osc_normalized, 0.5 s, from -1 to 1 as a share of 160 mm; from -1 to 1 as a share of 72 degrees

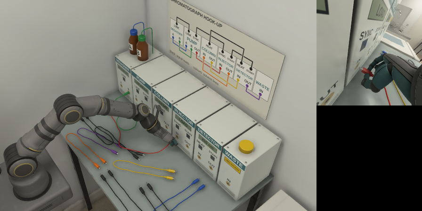R 634 -171 47, 41 2 -91, 5 -100 0, 3, tips 16 27 90, 16 48 92, 5 38 52. Base. Camera 21 -898 1163, 44 59 -68, 79 -61 -1

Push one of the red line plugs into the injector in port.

[0.040, -0.008, -0.008, -0.001, -0.007, -0.007, 1.00, 0.000, 0.000, 0.000, 0.000, 0.000, 0.000, 0.000, 0.000, 0.000, 0.000, 0.000, 0.000]
